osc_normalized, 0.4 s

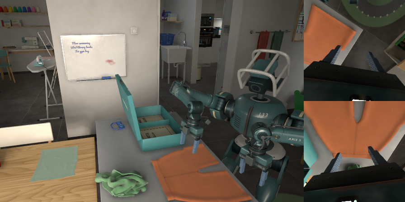R 485 -143 945, 12 -4 -99, 19 98 -2, 81. L 459 166 932, 0 0 -100, 19 98 0, 81. Base. Camera 1260 404 1550, -65 -67 -36, -72 69 0

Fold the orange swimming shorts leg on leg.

[0.473, 0.136, -0.246, -0.033, -0.154, -0.212, -0.21, -0.050, -0.053, -0.220, 0.003, -0.001, -0.219, -0.21, 0.000, 0.000, 0.000]
